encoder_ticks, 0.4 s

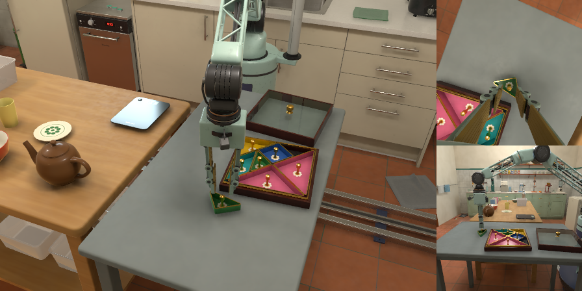R joints -14 55 61 0 64 -1, 1001 239 89, 0 0 -100, 26 -97 0, 40. Torso joints 52. Camera 1854 556 892, -75 -29 -59, -37 93 1
1891,2674,2745,2049,2773,2032,40,52

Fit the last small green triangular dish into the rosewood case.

1891,2676,2749,2049,2766,2032,30,52
